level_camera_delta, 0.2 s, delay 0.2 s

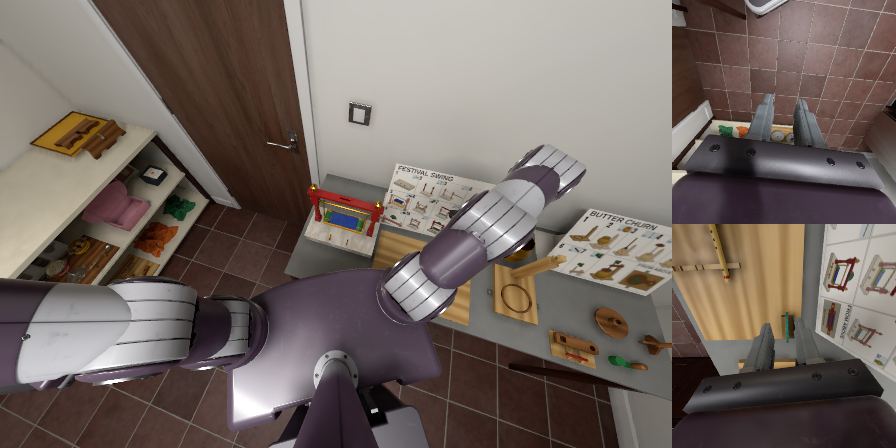R 479 790 344, 0 100 -2, 17 2 98, 30. L -485 568 -23, -1 100 0, -38 0 -92, 30. Base. Camera 981, 0 89 46, 100 0 0

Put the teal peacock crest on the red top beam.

R567548482502512500500 L501500500500500500500 B500500500
